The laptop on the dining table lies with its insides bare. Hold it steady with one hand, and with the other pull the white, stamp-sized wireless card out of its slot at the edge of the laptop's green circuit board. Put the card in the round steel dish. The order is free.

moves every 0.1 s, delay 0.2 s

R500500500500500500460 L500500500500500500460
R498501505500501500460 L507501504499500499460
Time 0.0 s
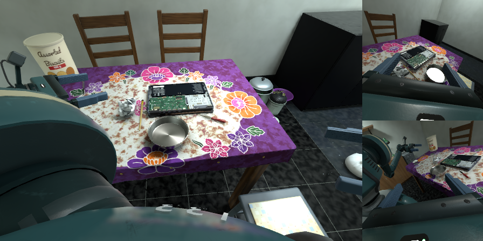C546 R559559287413523543547511588110e594596209 L438567350570523568569503428110e405595249

R496503514500503499460 L517503510496499497460
R493505524499505498460 L530505518493498494460
R491507531499506498460 L539507524491497493460
R490508536499507498460 L545508526489496494460
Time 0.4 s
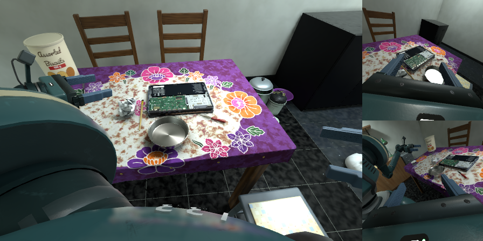C546 R557560293415524546550511586083e593596212 L445568354570523567570496429082e404595253

R490508537499508498460 L546509527488496495460
R490508536499508498460 L547510527487495496460
R490508536500508497460 L546511527485494498466e501497554
R490509537500508497460 L545511526484494500500
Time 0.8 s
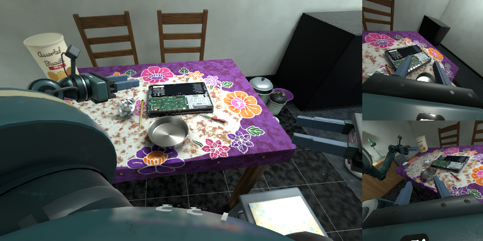C546 R553563308421527555559511580047e591596220 L465572365568530567573478435046e400594269

R490509537499507498463 L543512525483494502500
R490509536499507498500e487499521 L538512523482494503500
R490509536500508498500 L533512520482493505500
R490509535500508498500 L529512517483493506500
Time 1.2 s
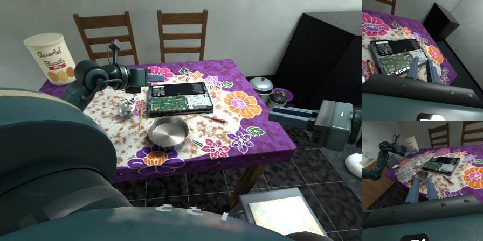C546 R549567324428530562567510573011e586595229 L483577376562547562578465448021e404590295

R490509536499508498500 L526511516484493507500
R491510536499507498500 L522511514484493508500
R490510536500507498500 L519511512484493509500
R490511536500508498500 L517511510484493509500
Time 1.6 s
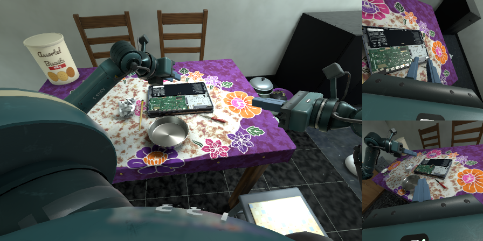C546 R544572342437533570576508565000e581593238 L496583383548570553588464468021e412581316

R491511536500508498500 L516511508485493509500
R492511535500508498500 L514510507485493510500
R491512535500509499500 L513510506485493510500
R491513535500509499500 L511509505486493511500
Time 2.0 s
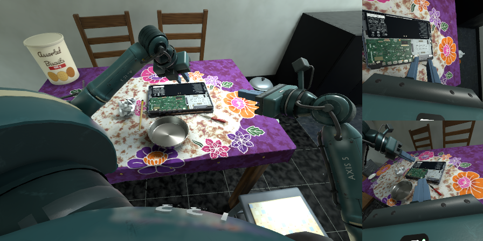C546 R540577357446535576583506556000e575590246 L502587387532586539595472485021e428577329

R491513535499509498500 L509509503487494511500e533488517
R492513534499509498500 L508509503487494511500e526481516
R491515534500509498500e483486518 L507509503487493512500e524476516
R492516534500510498500e488481518 L506507502487493512500e524474514
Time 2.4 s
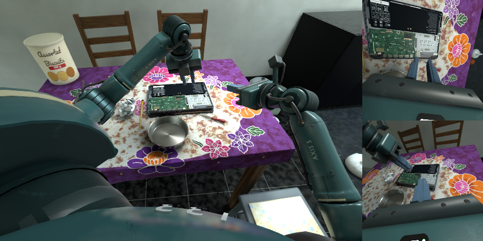C546 R536582370455537581588505546000e567585254 L506591388516596525599485497021e442572336

R494518533500512497500e489478519 L505507500487494512500e525476512
R495517529500511497500e487478517 L503506500489495511500e524478509
R496515523500510498500e486481515 L502505500491495510500e521482506
R498512516500508499500e487486511 L501504500493496507500e517486504
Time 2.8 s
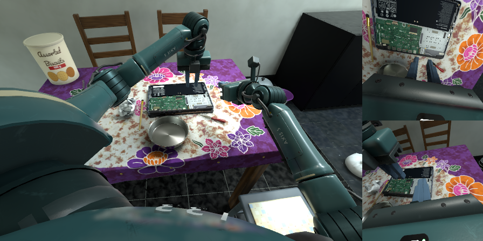C546 R532590385471539587595501531000e562576262 L508594389494600506599505508021e453561341

R499509510500506499500e490491507 L501503500495498505500e512490502
R500506505 L501502500497499503500
hold
L500500500
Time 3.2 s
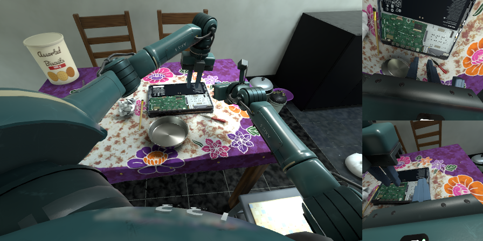C546 R532593389478539589597500524000e557571266 L508595389487599499599513511021e459557343

hold
hold
R500503500 L500503500
R500509500e500509500 L500509500e499508500
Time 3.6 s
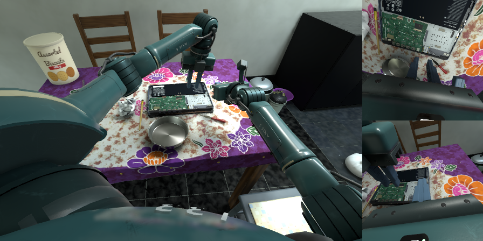C546 R532593389478539589597500524000e557571266 L508595389487599499599513511021e459557343

R500518500e500518500 L500518500e500517500
R500524501e499522500 L500524500e500523500
R500527501e499523500 L500527500e500524499
R500525500e499523500 L500525500e500524500
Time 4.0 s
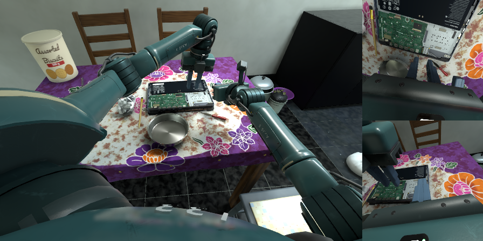C546 R532594389478539589597500524000e557571266 L508596389487599499599513511021e458557342

R500522500e500522500 L500522500e500522500
R500517500e501521500 L500517500e500520500
R500509500e502515500 L500509500e500513501
Re501506500
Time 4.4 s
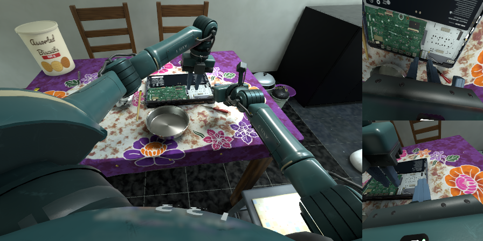C546 R532594389478539589597500524000e557571266 L508597389487599499599513511021e458557342

hold
hold
hold
R499505499 L500506500
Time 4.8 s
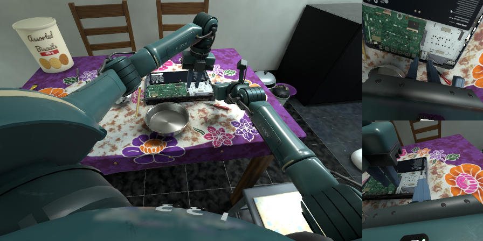C546 R532593389478539589597500524000e557571266 L508595389487599499599513511021e458556343

R498510499e501501499 L500511499501500500500
R498514499e501500500 L499515499e495501500
R500514500501500500500e499500500 L499515500e495500500
R500513499e498501500 L499513500
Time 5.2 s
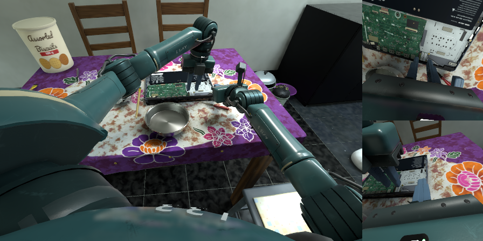C546 R531596389478539589597500524000e557571266 L508599388487599499599513511021e457557342

R499510500e498501500 L500510500
R499507500e498501500 L500507500
R500505500 L501506500
R500505500 L500505500
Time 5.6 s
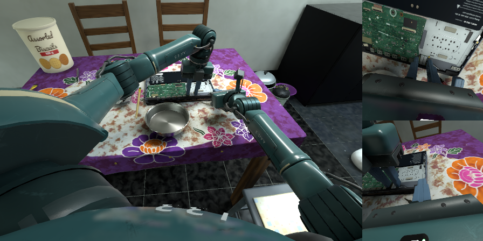C546 R531601389478538590597500524000e556572266 L508604388487599500599513511021e457559342

R500505500 L500504500
hold
hold
R502505499 L500505500500500501495
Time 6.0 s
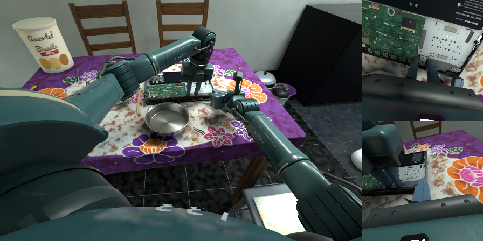C546 R531601389477537590597500524000e556572266 L508605389487599500599512511021e457559342

hold
L499504500500499501495
hold
L500504500500500500495
hold
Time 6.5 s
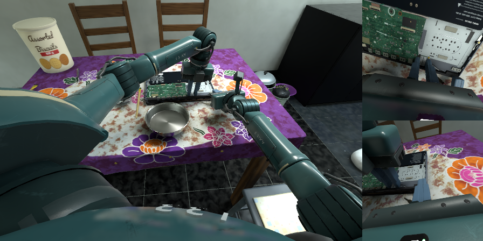C546 R531601389477537590597500524000e556572266 L508604389487599500598513512015e457559342

L500504500500500498495
L500504500500500495500
L500504500500500493500
L500504500501500493500
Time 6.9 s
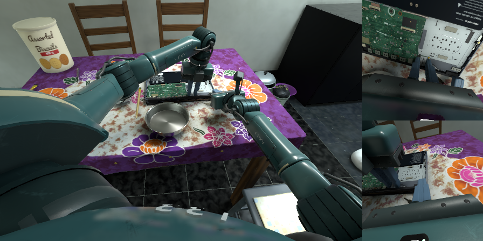C546 R531601389477537590597500524000e556572266 L508604389491600500599509512015e455559342

L500503500501500495500
L500502500
L500499500
L500495500
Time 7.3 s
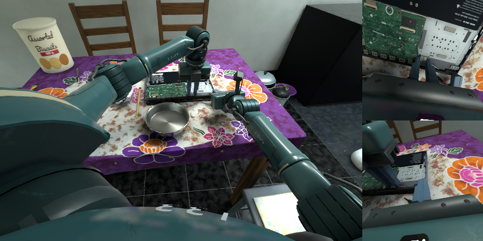C546 R531601389477537590597500524000e556572266 L508604389497600501599503512015e451560342

L500490500
L500486500
L500485501
L500487501
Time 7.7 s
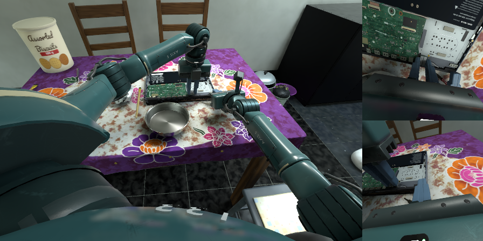C546 R531601389477537590597500524000e556572266 L508600388497600501599503512015e451559342

L500491500
hold
hold
hold
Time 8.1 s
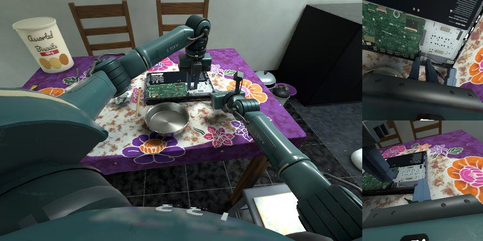C546 R531601389477537590597500524000e556572266 L508596388497600501599503512015e451557343

hold
hold
hold
L501501501
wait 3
R501496499 L495495492
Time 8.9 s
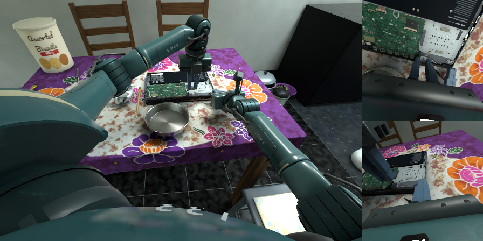C546 R531601389477537590597500524000e556572266 L508596388497600501599503512015e452557343

R502485498 L489489483e478496499
R505470494 L482486471e465488499
R509463488499500500540e527501493 L476487462e456487496
R515466480499500500540 L473492456e454492491
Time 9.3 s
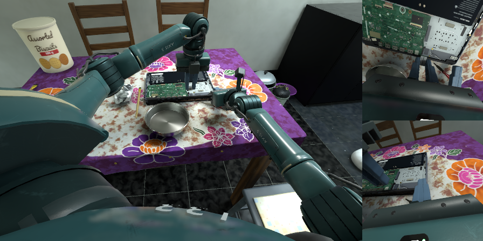C546 R532595388478538590597500524000e560573265 L504593381497600502599503512015e443555342

R519473475500500500540 L472497454
R519486475500500500540 L473502455
R517493479500499500540 L473506457
R509499488500499500540 L479508465
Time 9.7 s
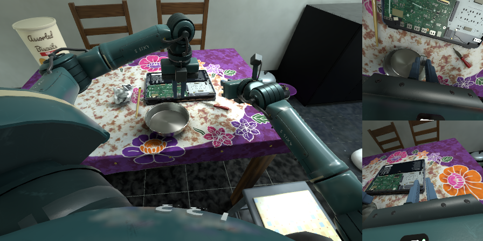C546 R539583378478539590597500524025e573576258 L492591362497600502599502512015e424552338

R503500496500500500540 L485509475
R500501500500500500540 L492506487
R500500500500500500540
R501501500500500500540
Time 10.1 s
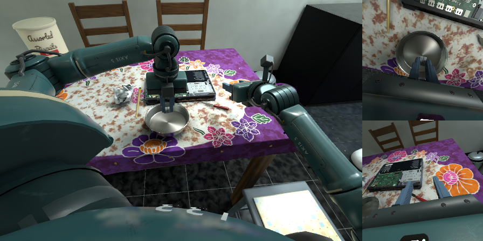C546 R542583375478539589597500524066e576578256 L485594351497600501599503512015e415551333

R500500500500500500540 L500500500
hold
hold
hold
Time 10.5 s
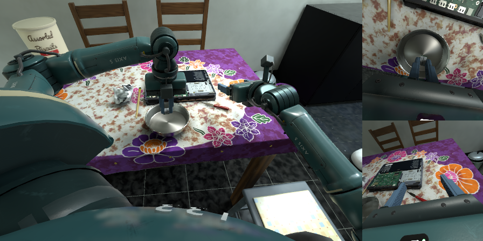C546 R542583375478539589597500524097e576578256 L485594351497600501599503512015e414551333

hold
L500508500
L500516500
L500521500
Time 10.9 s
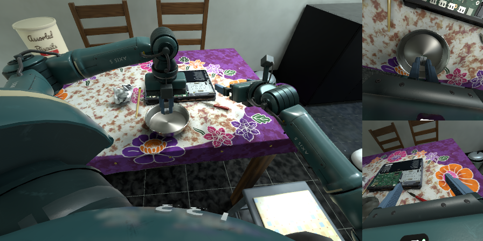C546 R542583375478539589597500524110e576578256 L485595351497600501599503512015e414551333

L500523500
L500519501
L500513500
L500507500
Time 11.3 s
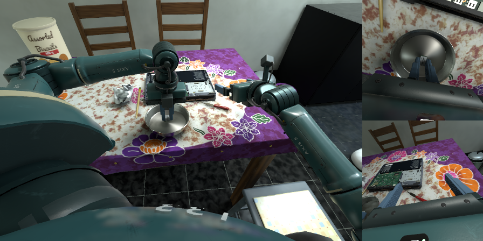C546 R542583375478539589597500524110e576577256 L485604351497600501599503512015e414553332

L500505500
hold
R500501501
hold
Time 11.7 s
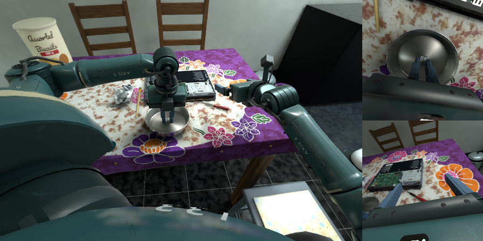C546 R542583375478539589597500524110e576578256 L485606351497600501599503512015e414554332

hold
L500505500
L500507500
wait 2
L500505500500500500490
L500503500500500500510
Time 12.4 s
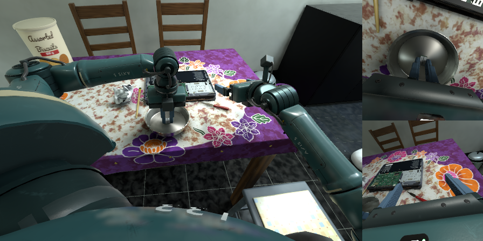C546 R542583375478539590597500524110e576578256 L485606352497600501599503512015e414554332

L500503500500500500507
hold
hold
L499501500
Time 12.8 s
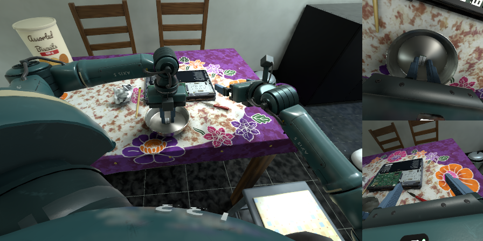C546 R542583375478539589597500524110e576577256 L485606351497600501599503512022e414554332

L499493500500500500500
L499481499501500500540
L499466499503500499540
L500457498505500498540
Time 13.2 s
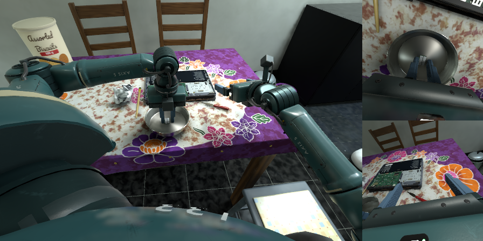C546 R542583375478539589597500524110e576577256 L485604351497600501599503512022e414553332

L499456497509500497540
L498460496513500496540
L498470496514500495540
L499480496515500494540
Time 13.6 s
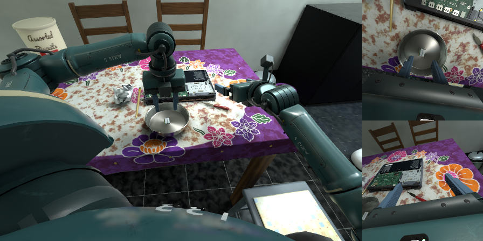C546 R542583375478539589597500524110e576577256 L485584350502599515599496512059e411547331

L499488496515500494540
L499491496515500495533
L499495497513500495500
L499498498510500496500
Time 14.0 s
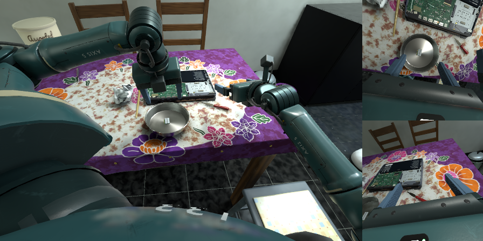C546 R542583375478539589597500524110e576577256 L484578348509594534599486510091e405543327

L499499499
hold
L500500500500500500500
hold
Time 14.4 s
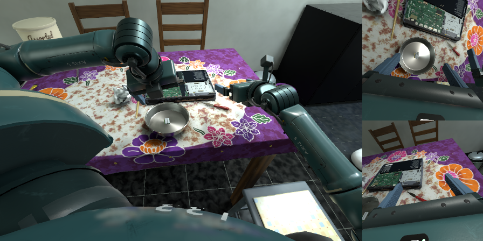C546 R542583375478539589597500524110e576577256 L484577348514588545598481508110e402542325

hold
hold
hold
hold
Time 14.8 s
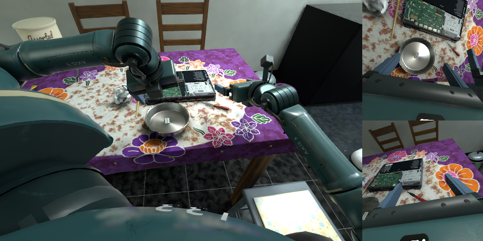C546 R542583375478539589597500524110e576577256 L484577348514588545598481508110e402542325

hold
hold
hold
hold
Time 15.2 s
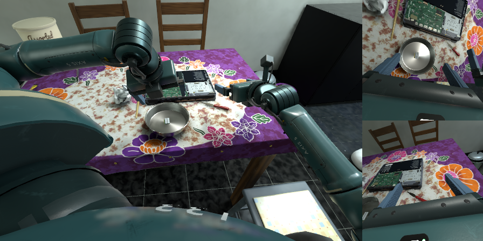C546 R542583375478539589597500524110e576577256 L484577348514588545598481508110e402542325

done
